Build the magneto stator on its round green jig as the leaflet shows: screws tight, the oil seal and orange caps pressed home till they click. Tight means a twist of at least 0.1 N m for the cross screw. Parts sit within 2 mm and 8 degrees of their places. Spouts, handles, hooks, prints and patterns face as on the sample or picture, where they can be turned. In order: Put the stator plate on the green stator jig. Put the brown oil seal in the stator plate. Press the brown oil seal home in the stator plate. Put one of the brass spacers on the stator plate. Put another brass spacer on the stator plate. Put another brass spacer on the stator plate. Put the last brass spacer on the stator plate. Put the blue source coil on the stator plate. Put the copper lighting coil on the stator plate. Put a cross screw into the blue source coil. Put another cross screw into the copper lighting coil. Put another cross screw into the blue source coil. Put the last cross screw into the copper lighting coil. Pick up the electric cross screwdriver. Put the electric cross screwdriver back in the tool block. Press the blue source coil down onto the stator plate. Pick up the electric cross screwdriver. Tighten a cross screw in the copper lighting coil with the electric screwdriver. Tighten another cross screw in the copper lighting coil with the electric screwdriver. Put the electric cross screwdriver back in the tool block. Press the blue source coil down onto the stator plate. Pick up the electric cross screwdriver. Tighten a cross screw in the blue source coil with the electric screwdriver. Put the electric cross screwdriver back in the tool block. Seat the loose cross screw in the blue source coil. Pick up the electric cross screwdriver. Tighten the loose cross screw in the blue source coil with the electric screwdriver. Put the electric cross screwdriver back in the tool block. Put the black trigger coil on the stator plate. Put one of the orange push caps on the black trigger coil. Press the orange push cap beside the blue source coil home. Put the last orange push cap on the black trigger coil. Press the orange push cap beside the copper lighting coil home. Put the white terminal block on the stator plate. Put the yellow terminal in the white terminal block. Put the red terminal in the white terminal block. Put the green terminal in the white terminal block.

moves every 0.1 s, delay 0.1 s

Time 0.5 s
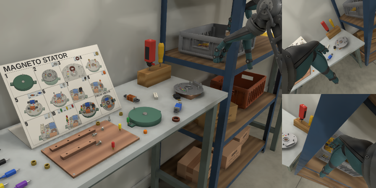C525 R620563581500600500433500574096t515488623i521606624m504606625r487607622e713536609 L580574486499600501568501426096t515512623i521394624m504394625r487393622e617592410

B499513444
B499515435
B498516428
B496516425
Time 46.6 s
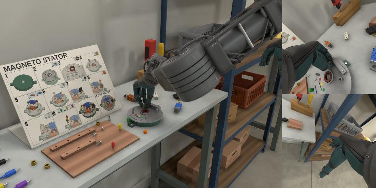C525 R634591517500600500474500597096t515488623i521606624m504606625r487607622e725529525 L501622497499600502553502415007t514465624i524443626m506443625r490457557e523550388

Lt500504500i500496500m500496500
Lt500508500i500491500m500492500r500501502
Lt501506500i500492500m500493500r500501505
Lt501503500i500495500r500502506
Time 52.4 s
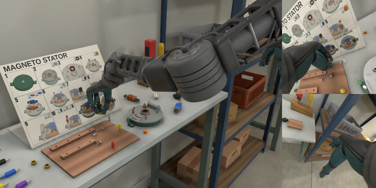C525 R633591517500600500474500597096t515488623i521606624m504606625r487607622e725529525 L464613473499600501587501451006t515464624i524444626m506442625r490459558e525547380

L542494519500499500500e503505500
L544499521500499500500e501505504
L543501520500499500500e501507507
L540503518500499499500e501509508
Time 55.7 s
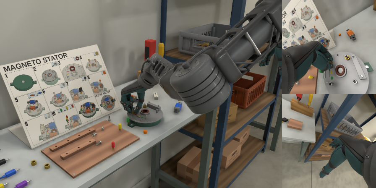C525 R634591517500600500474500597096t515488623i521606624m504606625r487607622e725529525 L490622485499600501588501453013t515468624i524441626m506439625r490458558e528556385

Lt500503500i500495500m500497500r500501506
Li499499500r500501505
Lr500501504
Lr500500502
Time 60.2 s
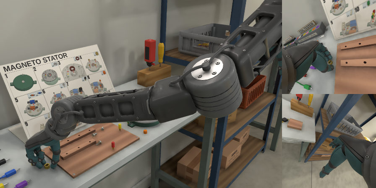C525 R634591517500600500474500597096t515488623i521606624m504606625r487607622e725529525 L428628412499600501597502475018t515470624i524437626m506437625r490460566e532552374

Lt500495500i500506500m500505500
Lt500496500i500506500m500505500
Lt500495500i500507500m500505500
Lt500498499i500503499m500501499
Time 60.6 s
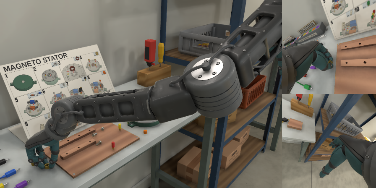C525 R634591517500600500474500597096t515488623i521606624m504606625r487607622e725529525 L427628412499600501597502475008t515466625i524444626m506442626r490460566e532552374

Lt500493497i499503498m500502498r500500499
Lt501491497i499503498r500500497
Lm500503499
Li499505499m500504499r500500497
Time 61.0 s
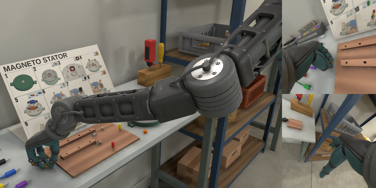C525 R634591517500600500474500597096t515488623i521606624m504606625r487607622e725529525 L428628412499600501597502475006t515464624i524444626m506442625r490460564e532552374

Lr500500497
hold
Lr500500497
hold
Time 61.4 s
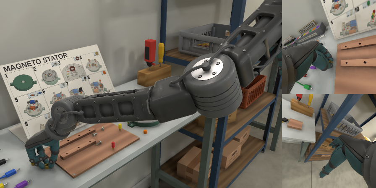C525 R634591517500600500474500597096t515488623i521606624m504606625r487607622e725529525 L428628412499600501597502475006t515464624i524445626m506442625r490459560e532552374

L500494500
L501483500r500499499
L503473501
L506467505500499500500
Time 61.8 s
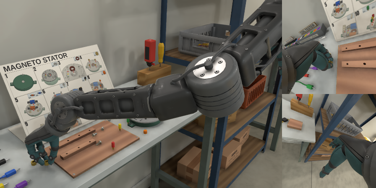C525 R634591517500600500474500597096t515488623i521606624m504606625r487607622e725529525 L428621413499600501597502474006t515464624i524445626m506442625r490459558e533550371

L513468512r500499499
L521472519500498499500e509493485
L529480525500497499500e511498487
L535489531500496500500e512504491
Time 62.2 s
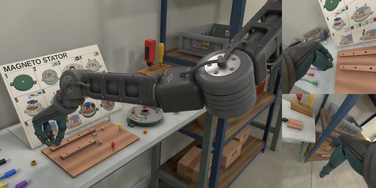C525 R633591517500600500474500597096t515488623i521606624m504606625r487607622e725529525 L437609420499600501597501477006t515464624i524445626m506442625r490458557e537548365

L539497534500496500500
L540500535500496500500
L540500536500496500500
L540500536500496499500e506510503
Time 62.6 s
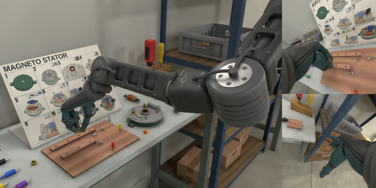C525 R634591517500600500474500597096t515488623i521606624m504606625r487607622e724529525 L454609434498600500599502483006t515464624i524445626m506442625r490458557e542553364

L540500535500496499500e502508505
L540501535500496500500e501509507
L540501535500496500500e500510509
L540500535500497499500e497510512
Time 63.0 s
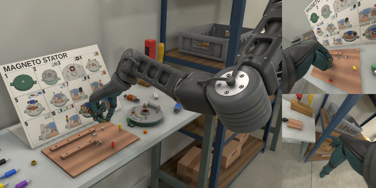C525 R634591517500600500474500597096t515488623i521606624m504606625r487607622e724529525 L471609449498600500599502490006t515464624i524445626m506442625r490458557e542557367

L540500535500497499500e495511515
L540500535500496500500e494511518
L540500535500496500500e493512521
L540500535500496500500e493513524
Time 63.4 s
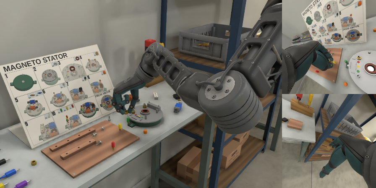C525 R634591517500600500474500597096t515488623i521606624m504606625r487607622e724529525 L488609464499600500600501495006t515464624i524445626m506442625r490458557e540562374

L540500535500496499500e493514528
L540500535500496499500e494515531
L538503534500497500500e498517533
L536507531500497500500e502518532
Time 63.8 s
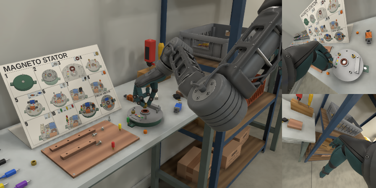C525 R634591517500600500474500597096t515488623i521606624m504606625r487607622e724529525 L505610479498600500600502501006t515464624i524445626m506442625r490458557e538568387

L528513524
L515519513500499499500
L505518504t502493498i498505498
L501509500
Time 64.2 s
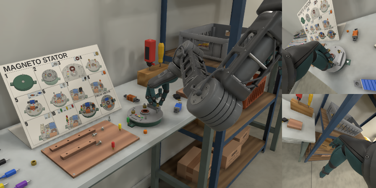C525 R634591517500600500474500597096t515488623i521606624m504606625r487607622e724529525 L513617485499600500600501503006t515465624i524445626m506443625r490458557e540573394

L500502500501500500500
hold
hold
hold
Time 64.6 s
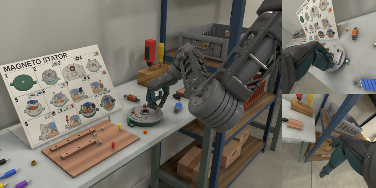C525 R634591517500600500474500597096t515488623i521606624m504606625r487607622e725529525 L513617485499600500600501503006t516465624i524445626m506443625r490458557e541573394

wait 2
L500501501500500501500
L500502502
L500502502500500501500
L500503501
